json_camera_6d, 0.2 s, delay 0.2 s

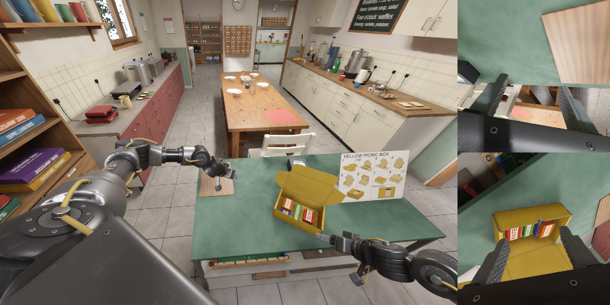R 388 339 616, -22 24 94, -94 -30 -15, 70. L 4 123 861, 34 30 89, -89 -20 41, 70. Base. Head 32 40. Camera 841, 0 -77 -64
{"right": {"position": [0.388, 0.339, 0.616], "rotation": [-0.251, 0.922, -0.294, -0.942, -0.303, -0.146], "gripper": 0.070}, "left": {"position": [0.004, 0.123, 0.861], "rotation": [-0.303, 0.933, -0.195, -0.890, -0.204, 0.408], "gripper": 0.070}, "base": [0.000, 0.000, 0.000], "head": [0.557, 0.692]}

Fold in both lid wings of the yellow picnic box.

{"right": {"position": [0.456, 0.302, 0.668], "rotation": [-0.169, 0.960, -0.221, -0.981, -0.186, -0.057], "gripper": 0.070}, "left": {"position": [0.112, 0.136, 0.859], "rotation": [-0.453, 0.888, -0.079, -0.778, -0.350, 0.521], "gripper": 0.070}, "base": [0.000, 0.000, 0.000], "head": [0.554, 0.694]}
